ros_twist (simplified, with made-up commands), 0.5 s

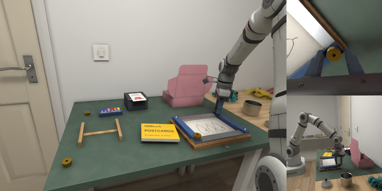R 471 -329 56, 1 -1 -100, 72 -69 1, 40. Camera 28 327 376, 84 -41 -35, -43 -90 4

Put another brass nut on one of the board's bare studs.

twist: {linear: {x: 0.002, y: 0.023, z: 0.052}, angular: {x: -0.02, y: 0.00, z: 0.21}}
gripper: {position: 0.040}
